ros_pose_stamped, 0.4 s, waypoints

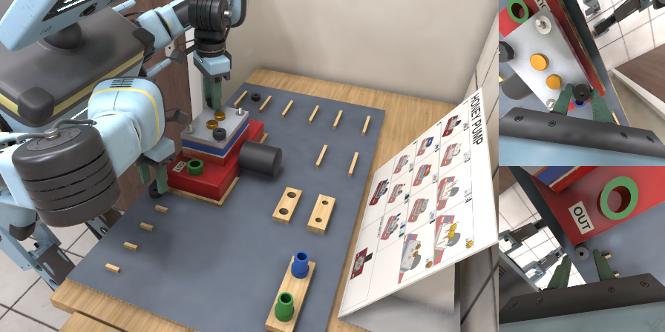R 276 -10 49, 0 0 -100, 97 -24 0, 42. L 309 217 143, 0 0 -100, -75 66 0, 35. Base. Camera 714 -551 626, -29 73 -62, 92 38 1
right_pose: {position: {x: 0.2758, y: -0.0103, z: 0.0493}, orientation: {x: 0.788, y: 0.615, z: 0.000, w: 0.001}}
right_gripper: {position: 0.0417}
left_pose: {position: {x: 0.3091, y: 0.2174, z: 0.1425}, orientation: {x: 0.414, y: -0.910, z: -0.002, w: 0.000}}
left_gripper: {position: 0.0349}
base: {forward: 0.0000, left: 0.0000, turn_left: 0.000}

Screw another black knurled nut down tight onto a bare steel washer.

right_pose: {position: {x: 0.2758, y: -0.0104, z: 0.0494}, orientation: {x: 0.789, y: 0.615, z: 0.000, w: 0.001}}
left_pose: {position: {x: 0.3091, y: 0.2174, z: 0.1425}, orientation: {x: 0.625, y: -0.781, z: -0.002, w: 0.001}}
base: {forward: 0.0000, left: -0.0001, turn_left: 0.000}
